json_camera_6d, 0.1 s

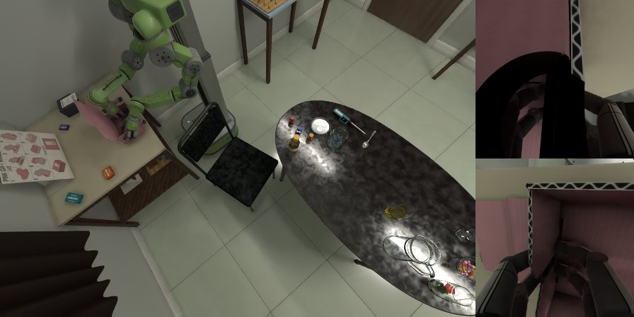R -818 -308 1378, -6 17 98, 68 73 -8, 0, tips 18 -7 145, 18 5 144, -18 4 144, -18 -7 146. L -708 -136 1265, -52 69 51, 62 71 -33, 5, tips 19 11 143, 18 -9 144, -18 -10 144, -18 10 144. Base. Camera 1092, -13 -34 -93
{"right": {"position": [-0.818, -0.308, 1.378], "rotation": [0.729, -0.666, 0.157, 0.682, 0.727, -0.082], "gripper": 0.000, "thumb": [0.018, -0.007, 0.145], "index": [0.018, 0.005, 0.144], "middle": [-0.018, 0.004, 0.144], "ring": [-0.018, -0.007, 0.146]}, "left": {"position": [-0.708, -0.136, 1.265], "rotation": [0.588, -0.139, 0.797, 0.616, 0.715, -0.330], "gripper": 0.005, "thumb": [0.019, 0.011, 0.143], "index": [0.018, -0.009, 0.144], "middle": [-0.018, -0.010, 0.144], "ring": [-0.018, 0.010, 0.144]}, "base": [0.000, 0.000, 0.000]}

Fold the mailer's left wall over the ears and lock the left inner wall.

{"right": {"position": [-0.817, -0.307, 1.386], "rotation": [0.726, -0.672, 0.148, 0.686, 0.724, -0.077], "gripper": 0.000, "thumb": [0.019, 0.024, 0.124], "index": [0.019, -0.030, 0.121], "middle": [-0.017, -0.032, 0.119], "ring": [-0.017, 0.037, 0.111]}, "left": {"position": [-0.707, -0.133, 1.270], "rotation": [0.593, -0.135, 0.794, 0.615, 0.712, -0.339], "gripper": 0.000, "thumb": [0.019, 0.004, 0.140], "index": [0.018, 0.009, 0.134], "middle": [-0.018, 0.009, 0.134], "ring": [-0.018, -0.009, 0.134]}, "base": [0.000, 0.000, 0.000]}
